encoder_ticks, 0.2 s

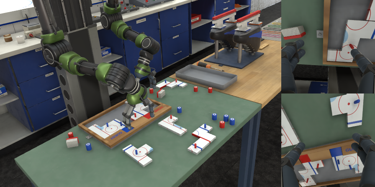R joints -8 -1 89 39 -77 103, 464 -99 96, 1 0 -100, -18 -98 0, 103, tips 0 -61 146, 12 59 147, -12 60 147. L joints -5 -30 109 39 -81 86, 251 139 73, -1 2 -100, -4 -100 -2, 102, tips 0 60 146, 12 -59 147, -12 -59 147. Torso joints 759. Base. Camera 1170 -701 693, -67 59 -46, 70 71 -10
1956,2038,3066,2489,1172,3220,103,0,-61,146,12,59,147,-12,60,147,1988,1712,3290,2496,1130,3030,102,0,60,146,12,-59,147,-12,-59,147,759,0,0,2048

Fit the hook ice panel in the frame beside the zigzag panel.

1876,2070,3010,2486,1217,3239,104,0,-61,146,12,60,147,-12,60,147,2204,1772,3258,2447,954,2921,104,0,60,145,12,-60,147,-12,-60,147,759,0,0,2048
